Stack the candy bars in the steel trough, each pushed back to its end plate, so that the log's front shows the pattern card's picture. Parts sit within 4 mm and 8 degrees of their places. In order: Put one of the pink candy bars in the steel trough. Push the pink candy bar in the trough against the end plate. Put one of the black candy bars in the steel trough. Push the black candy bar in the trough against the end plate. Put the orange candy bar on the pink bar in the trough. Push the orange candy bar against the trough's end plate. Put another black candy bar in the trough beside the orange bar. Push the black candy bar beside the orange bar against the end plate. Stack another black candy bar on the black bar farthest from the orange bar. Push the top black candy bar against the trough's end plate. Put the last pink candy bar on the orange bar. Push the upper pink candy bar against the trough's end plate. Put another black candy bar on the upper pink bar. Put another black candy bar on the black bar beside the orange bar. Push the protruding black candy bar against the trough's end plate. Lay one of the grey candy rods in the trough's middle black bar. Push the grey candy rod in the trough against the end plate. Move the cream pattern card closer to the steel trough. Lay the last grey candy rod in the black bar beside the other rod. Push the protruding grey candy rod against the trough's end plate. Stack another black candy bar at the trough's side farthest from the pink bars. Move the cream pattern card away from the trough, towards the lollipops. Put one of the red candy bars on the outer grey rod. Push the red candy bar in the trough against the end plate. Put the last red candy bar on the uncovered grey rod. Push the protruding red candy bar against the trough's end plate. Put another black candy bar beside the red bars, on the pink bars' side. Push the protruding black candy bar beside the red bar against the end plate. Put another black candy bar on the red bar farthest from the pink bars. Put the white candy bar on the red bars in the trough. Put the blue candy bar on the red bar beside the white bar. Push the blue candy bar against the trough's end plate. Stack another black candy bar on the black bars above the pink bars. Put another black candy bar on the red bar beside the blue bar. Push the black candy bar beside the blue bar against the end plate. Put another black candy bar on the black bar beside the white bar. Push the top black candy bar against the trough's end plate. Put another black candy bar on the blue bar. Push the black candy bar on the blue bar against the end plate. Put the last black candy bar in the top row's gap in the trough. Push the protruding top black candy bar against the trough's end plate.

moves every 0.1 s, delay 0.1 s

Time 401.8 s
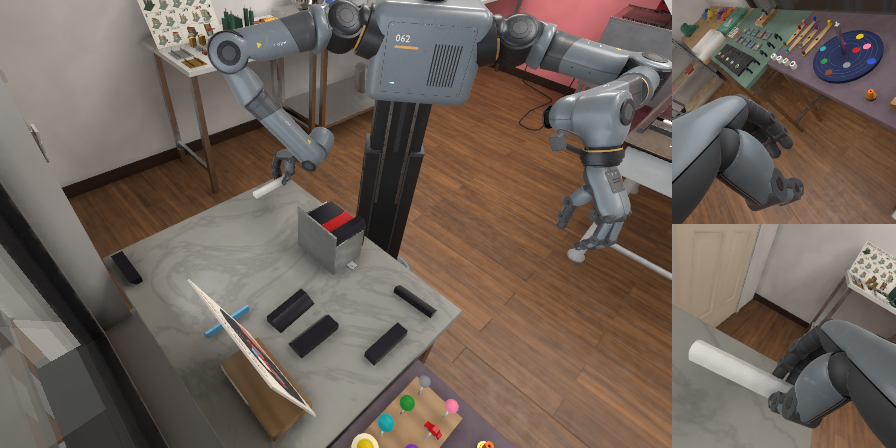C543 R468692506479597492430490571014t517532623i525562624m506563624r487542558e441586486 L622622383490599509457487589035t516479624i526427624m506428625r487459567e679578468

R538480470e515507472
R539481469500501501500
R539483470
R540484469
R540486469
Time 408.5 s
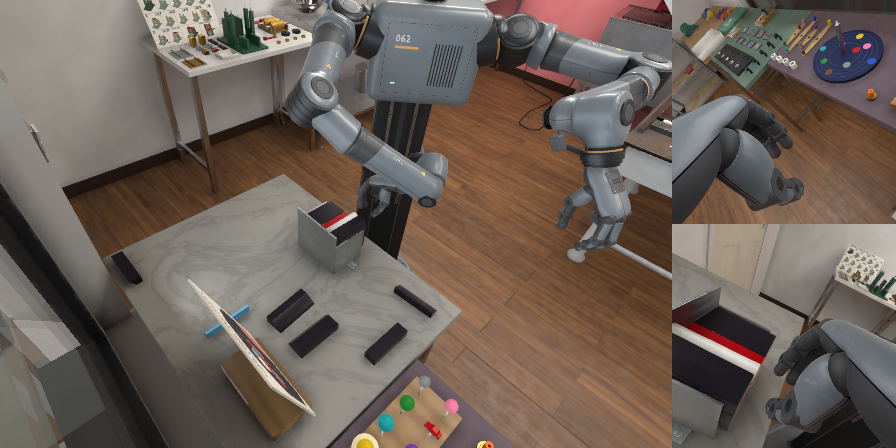C543 R534676456474596489432490572026t517526623i525568625m506568625r487540567e493591442 L622622383490599510457487589035t516479624i526427624m506428625r487459567e679578468

Re499499500
hold
hold
R492496496500505499500t500498500i500502500m500502500
R485492492500509498500
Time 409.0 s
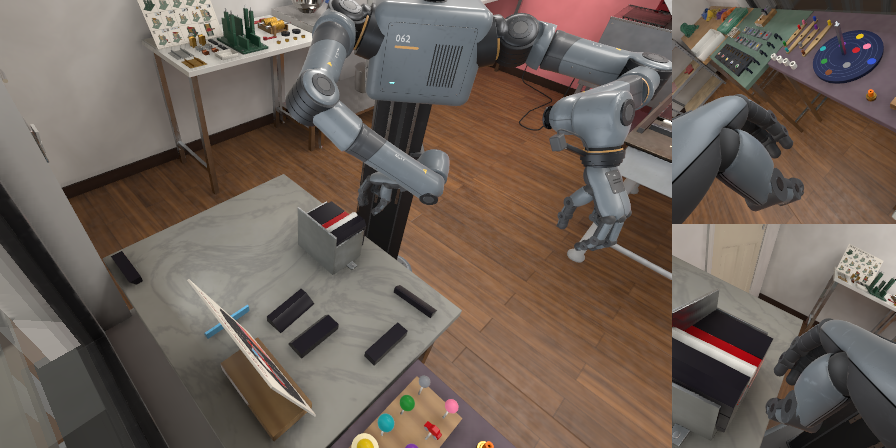C543 R534674456474596490432489573026t517526623i525568625m506568625r487540567e494590441 L622622382490599510457487589035t516479624i526427624m506428625r487459567e679578468

R480490490499512498500
R478490488499514498500
R476490487499516498500
R476490487499517498500
R477491487499518498500
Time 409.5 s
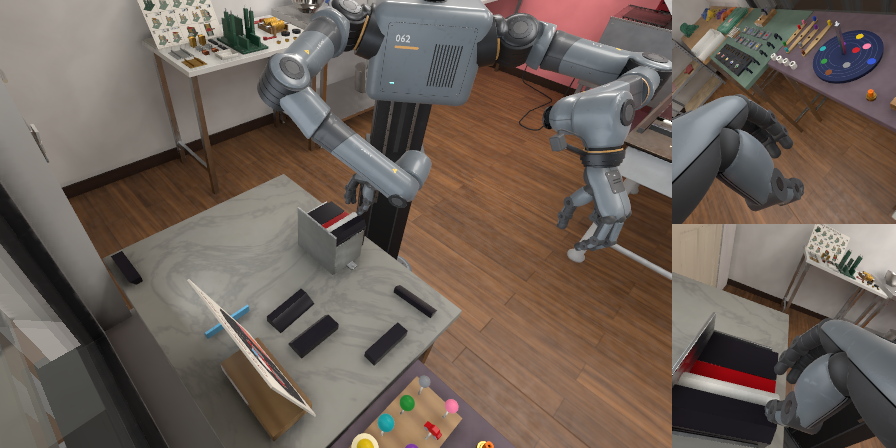C543 R522669450476597495454493588030t516524623i526570625m506570625r487540567e478584445 L622622382490599510457487589035t516479624i526427624m506428625r487459567e679578468

R478492487499519498500
R480493488499519498500
R480495488498518498500
R481496487498518498500
R481497487498518498500
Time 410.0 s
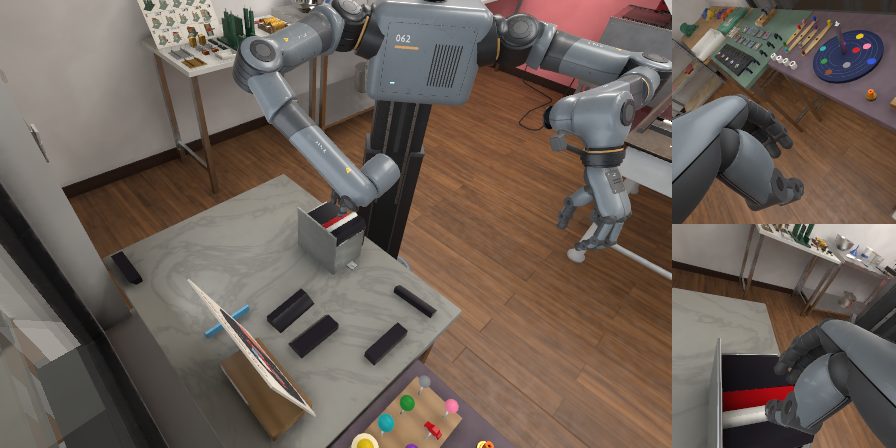C543 R511665443479598500487497599030t516524623i526570625m506570625r487540567e464580453 L622622382490599510457487589035t516479624i526427624m506428625r487459567e679578468

R482498488497518498500
R482499488497518498500
R482500487498519499500
R483501487498519499500
R483502486497518499500
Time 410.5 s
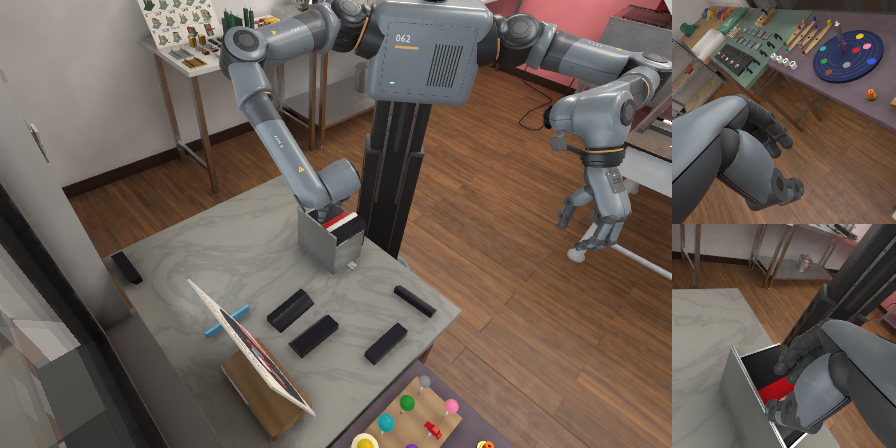C543 R501665436482598503523501597030t516524623i526570625m506570625r487540567e455578461 L622622383490599510457487589035t516479624i526427624m506428625r487459567e679578468

R483503486497518499500
R484504486497518499500
R483504486497518500500
R483504486497518500500e494498508
R484506485497519500500e495500507
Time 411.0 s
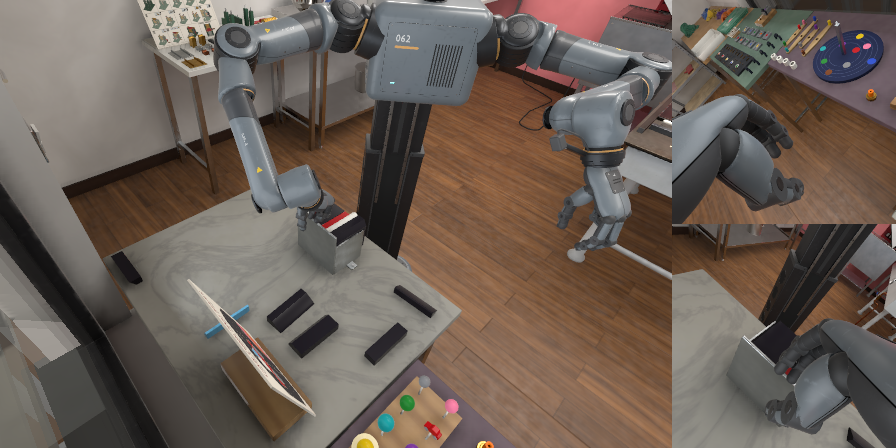C543 R491667428485599504555505583030t516524623i526570625m506570625r487540567e450578467 L622622382490599510457487589035t516479624i526427624m506428625r487459567e679578468

R484506485497519500500e496501505
R484507485497518500500e496504506
R484507485497518500500e496505506
R484508485497518501500e497504505
R483509484497518501500
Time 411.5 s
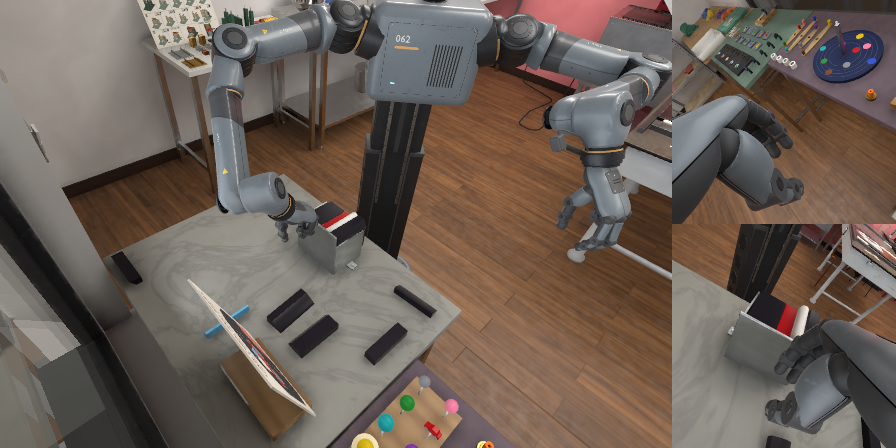C543 R482670419486599504581509558030t516524623i526570625m506570625r487540567e448580470 L622622383490599510457487589035t516479624i526427624m506428625r487459567e679578468

R484509483497518501500
R485509483498518501500
R484510484498519501500
R484511484497519502500
R485511484497518502500
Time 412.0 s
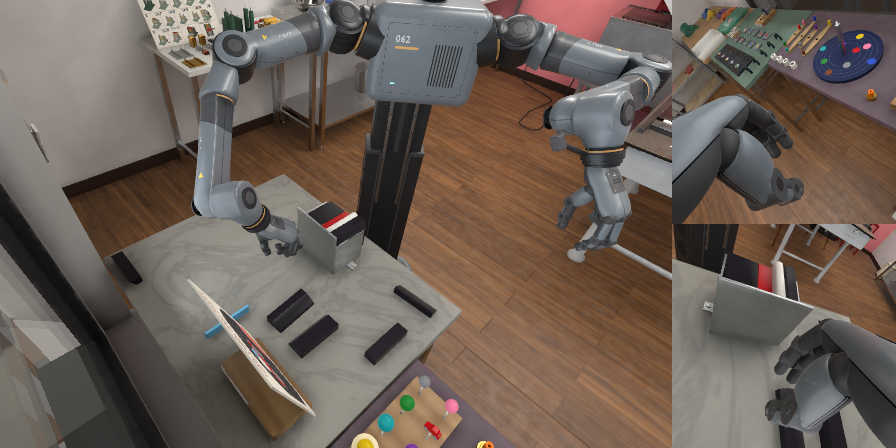C543 R473676410485599505596513525030t516524623i526570625m506570625r487540567e448583471 L622622382490599510457487589035t516479624i526427624m506428625r487459567e679578468

R485511483498518502500
R485512483498518502500
R486512483498518502500
R486512484498518503500
R486513484499519503500
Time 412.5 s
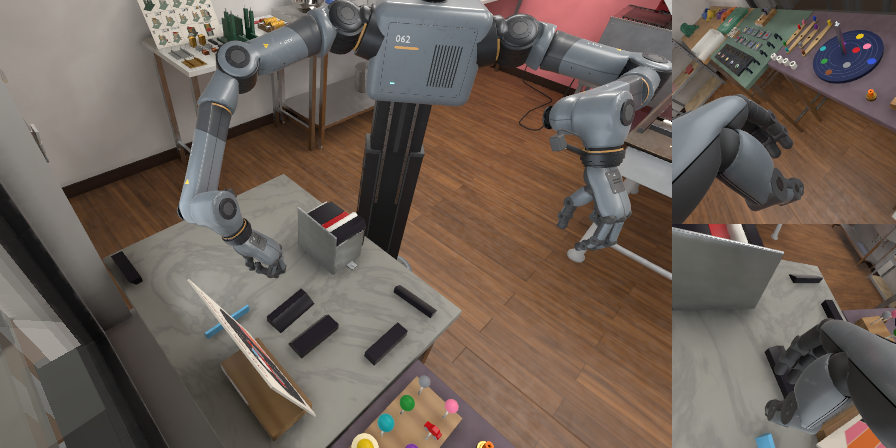C543 R465682401483598508598517490030t516524623i526570625m506570625r487540567e449588471 L622622382490599510457487589035t516479624i526427624m506428625r487459567e679578468

R487513484499519503500
R488513485499518503500
R488513486499518503500
R489512487499518503500
R491511488499518503500
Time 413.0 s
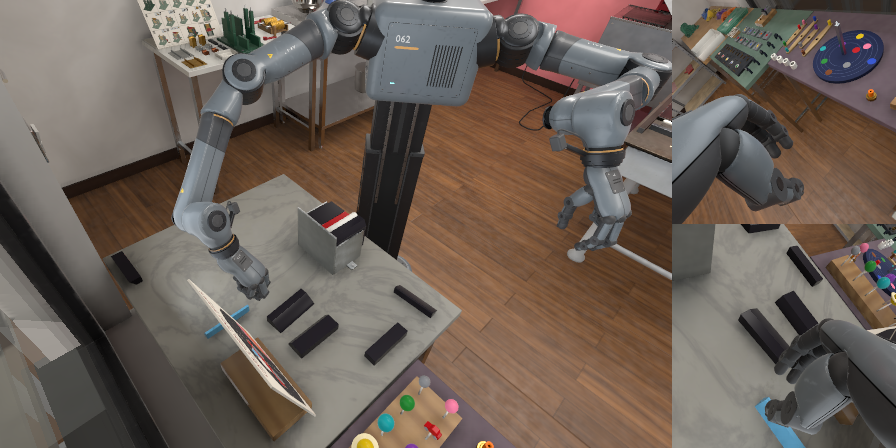C543 R458690393482597513587522456030t516524623i526570625m506570625r487540567e452594468 L622622382490599510457487589035t516479624i526427624m506428625r487459567e679579468

R493510490499517502500
R494510492499516502500
R496508495500513503500
R498506497500510502500
R499503499499506501500
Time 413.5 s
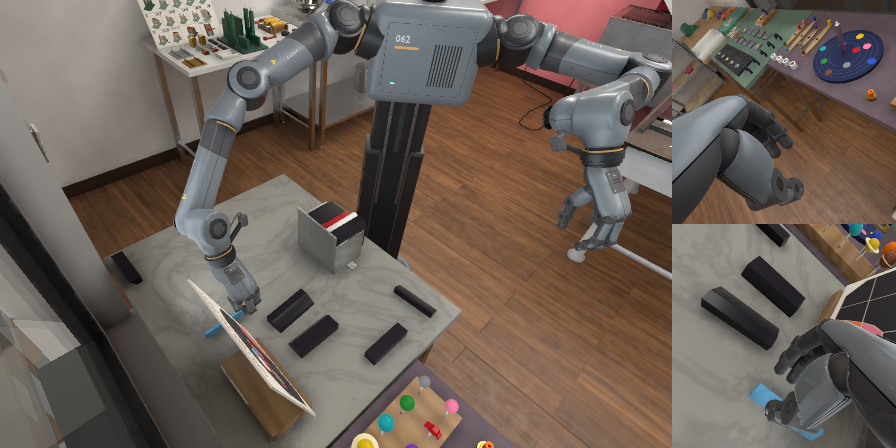C543 R455695388482597518569526433030t516524623i526570625m506570625r487540567e455597467 L622622382490599510457487589035t516479624i526427624m506428625r487459567e679579468

R500501500
R500500500500500500500
hold
hold
R501508501
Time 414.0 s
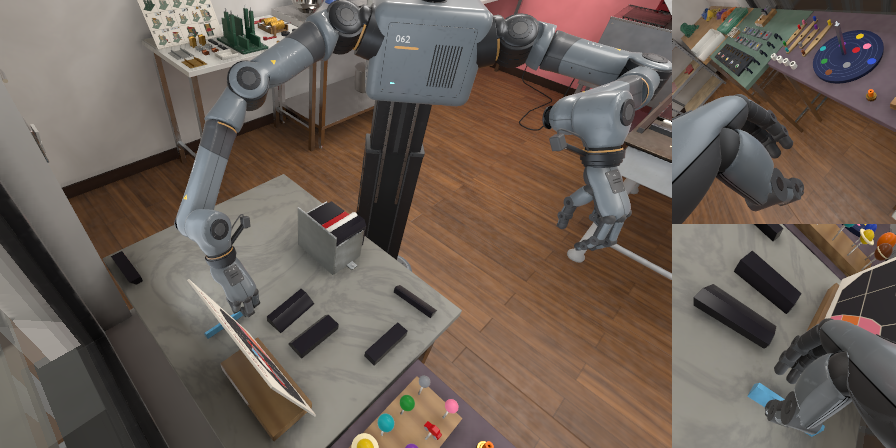C543 R454696388482597518567526430030t516524623i526570625m506570625r487540567e455597467 L622622382490599510457487589035t516479624i526427624m506428625r487459567e679579468

R501517501
R501520501501499500500
R501519500t500503500i500497500m500497500
R500516501t500505500i499494500m500495500
R500511501m500495500
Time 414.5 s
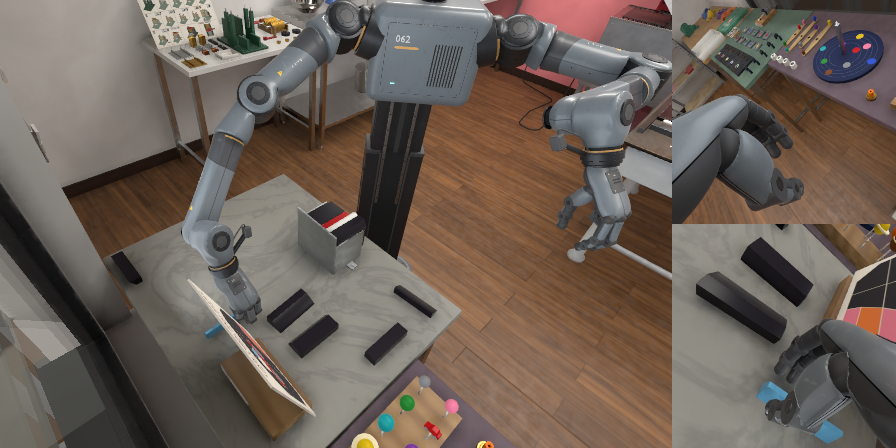C543 R455705389482596519567526431027t517525623i526569625m506569625r487540567e460604465 L622622382490599510457487589035t516479624i526427624m506428625r487459567e679579468

R500505500t500504500i499494500m500495500
Rt500503500i499494500m500495500
Rt500503500i499494500m500495500
Rt500504500i499494500m500495500
R500500500t500504500i499494500m500495500
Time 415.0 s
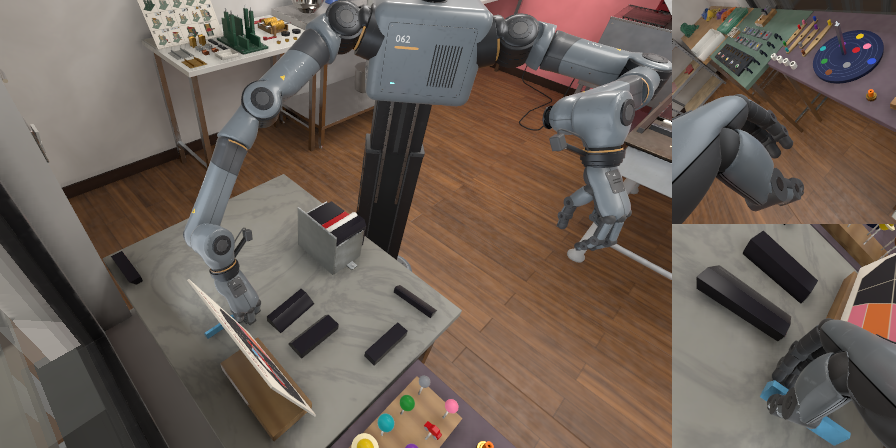C543 R455707389482597519567526431013t517530623i525560625m506561625r487540567e462607465 L622622382490599510457487589035t516479624i526427624m506428625r487459567e679579468

Rt500504500i499494500m500495500
Rt500499500i500497499m500495500
Ri500499499m500494500
Rt501507498i500494498m500498498
Rt502520494i499489497m500494496r500500498
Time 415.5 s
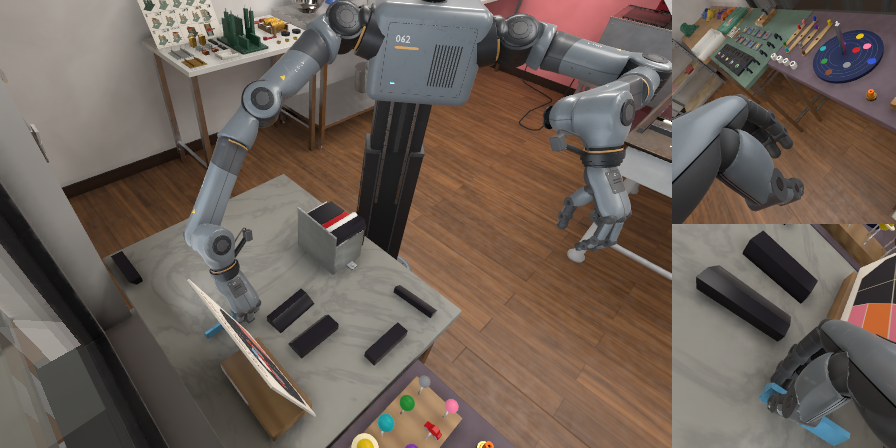C543 R455707389482597519567526431008t516530624i524555625m506554625r487540567e462607465 L622622382490599510457487589035t516479624i526427624m506428625r487459567e679579468

Rt504530488i499485494m500490493r500500497
Rt504531487i499484493m500489494
R500499500i499483492m500488493r500500497
R500493500m500488494r500500497
R500486500
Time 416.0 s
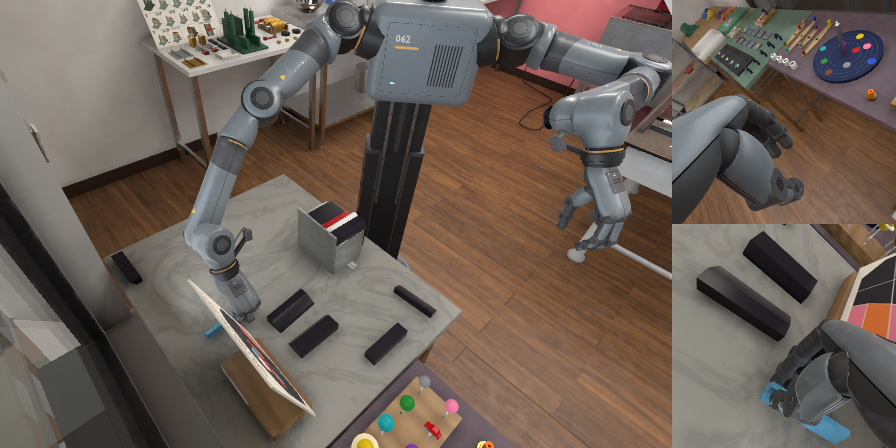C543 R455706389482596519567526431003t516534623i524553625m506554624r487540563e462607465 L622622382490599510457487589035t516479624i526427624m506428625r487459567e679579468

R502482503r500500497
R505482507
R507486514
R509490520r500501497
R509492523
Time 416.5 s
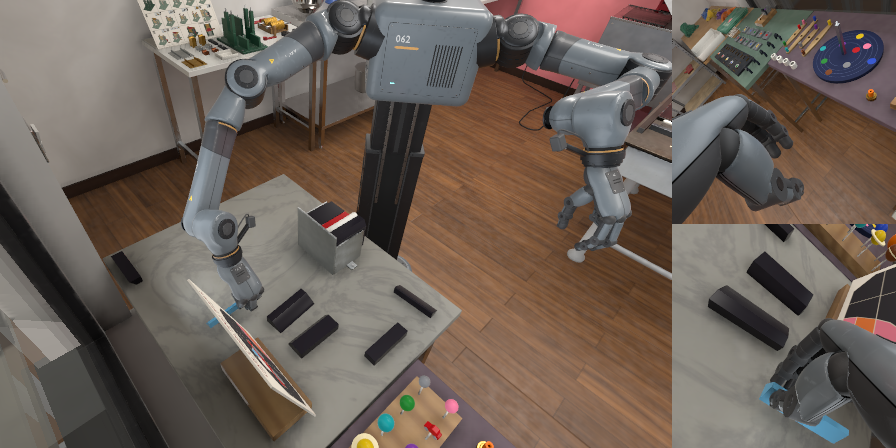C543 R457698393482596519567526431003t516534623i524553625m506554624r487540559e453597469 L622622382490599510457487589035t516479624i526427624m506428625r487459567e679579468

R507492524
R507492523
R507494519t505529488r500501499
R505497510
R502499503
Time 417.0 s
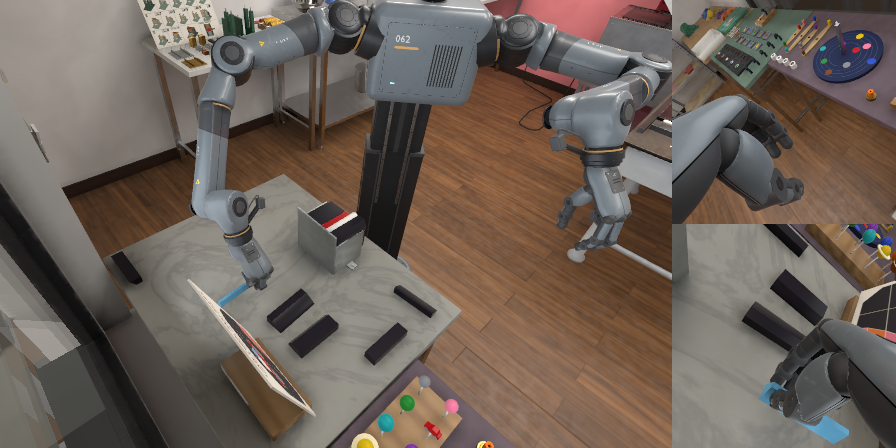C543 R461694405482597519567526431003t516534623i524553625m506554624r487542557e445588477 L622622383490599510457487589035t516479624i526427624m506428625r487459567e679579468

hold
hold
B501500499
B506500489
R500500500 B516500472
